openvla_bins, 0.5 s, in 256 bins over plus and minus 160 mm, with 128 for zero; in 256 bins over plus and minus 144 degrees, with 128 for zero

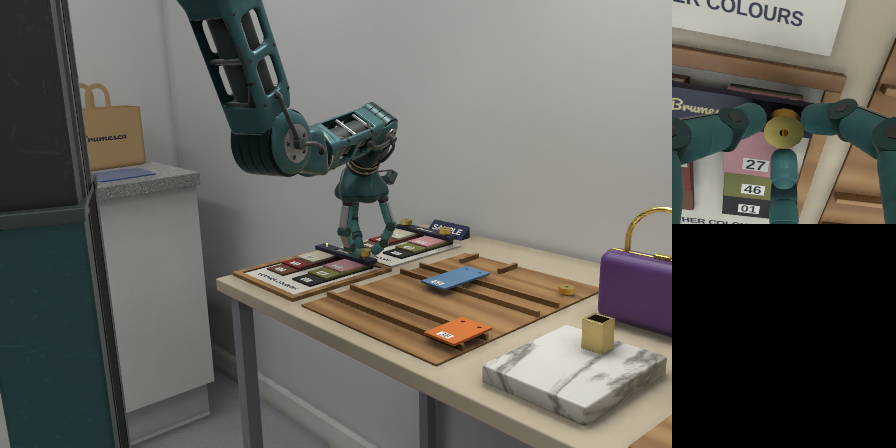R 52 44 1241, 4 97 24, 32 21 -92, 27, tips 0 -22 152, 19 11 151, -19 11 152. Base. Camera 1193, -4 -97 -24

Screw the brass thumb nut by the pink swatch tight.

128 129 129 126 75 115 40 128 130 129 127 128 129 129 127 128 128 128 128
